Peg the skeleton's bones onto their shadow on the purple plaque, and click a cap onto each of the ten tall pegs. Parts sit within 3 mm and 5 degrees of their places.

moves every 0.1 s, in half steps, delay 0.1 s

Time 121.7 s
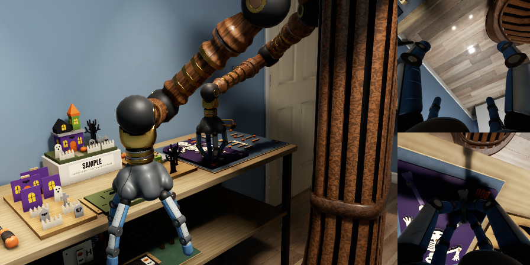C515 R510630632501600500403501477025t500478679i522500679m500523679r478500679e586526695 L466609432500600500554500584195t500610679i610500679m500390679r390500679e469553533

R504476501500498500500e495482507
R511466510500484500500t500498500
R523468525500462500500
R534476542500442500500
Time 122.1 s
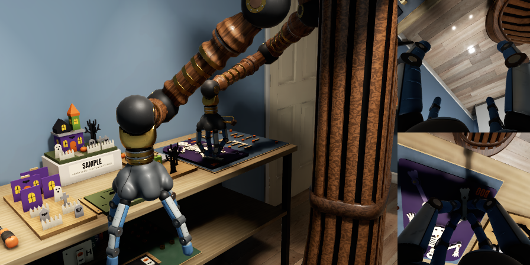C515 R512625634500600500405501468029t500476679i524500679m500524679r475500679e587519698 L466609432500600500554500584195t500610679i610500679m500390679r390500679e469553533

R543482553500428500500
R548488557500422500500e525418526
R547494559500420500500e524416523
R545498558500420500500e517420517
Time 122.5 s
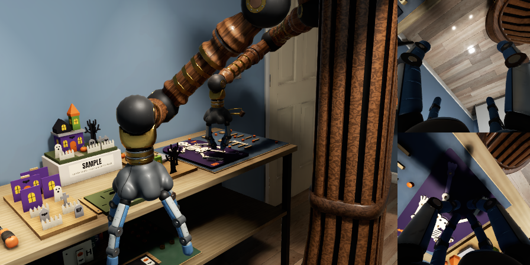C515 R521621645500600501436500423029t500476679i524500679m500524679r475500679e594502704 L466609432500600500554500584195t500610679i610500679m500390679r390500679e469553533

R546498556501420498500e519430513
R546498556501420498500e516430510
R546498556500420500500e514426507
R545498558500420500500e513432505
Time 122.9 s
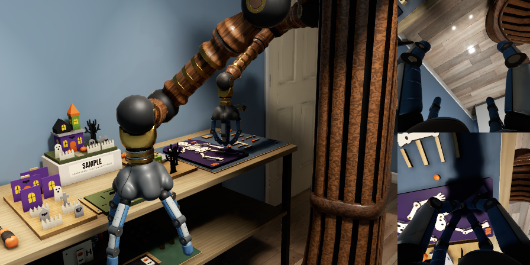C515 R530621658500600501492501400029t500476679i524500679m500524679r475500679e598485706 L466609432500600500554500584195t500610679i610500679m500390679r390500679e469553533

R545500558500420500500e506436500
R546500556501420498500
R546500556501420498500
R544502556500422500500
